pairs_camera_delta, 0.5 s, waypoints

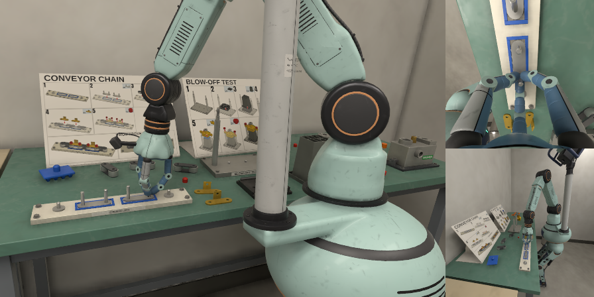R -184 101 805, -17 95 26, 15 -23 96, 2, tips 0 -8 146, 8 5 147, -8 5 146. Base. Camera 394, 7 -95 -31

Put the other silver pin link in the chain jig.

position x=+0 y=+2 z=-1 rotation rx=+1.2 ry=+0.0 rz=+0.4 grip=-2 thumb thumb_x=+0 thumb_y=-1 thumb_z=+0 index index_x=+1 index_y=+1 index_z=+0 middle middle_x=-1 middle_y=+1 middle_z=+0 | base forward=+0 left=+0 turn_left=+0.0
